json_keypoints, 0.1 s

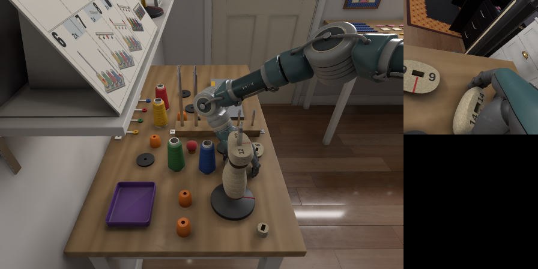R 456 -425 16, -2 1 -100, -87 49 2, 84, tips 15 -2 125, 24 95 126, 6 99 125, -10 42 57, -22 41 52. Base. Camera 475 139 591, 13 -76 -63, -99 -16 -1
{"arm": {"points": [458.1, -426.5, 136.3, 501.7, -450.9, 15.4, 411.0, -399.5, 17.3], "thumb": [15.0, -2.4, 124.6], "index": [23.9, 94.7, 125.6], "middle": [6.3, 99.0, 124.9], "ring": [-9.7, 41.8, 57.4], "little": [-21.6, 40.8, 52.4]}, "base": [0.0, 0.0, 0.000]}

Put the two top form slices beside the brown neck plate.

{"arm": {"points": [458.1, -426.5, 136.3, 502.3, -451.4, 15.3, 410.2, -399.1, 17.3], "thumb": [15.0, -3.3, 124.7], "index": [23.9, 96.3, 125.7], "middle": [6.3, 100.5, 124.9], "ring": [-10.6, 41.6, 57.4], "little": [-21.3, 40.8, 52.4]}, "base": [-0.1, -0.1, 0.000]}
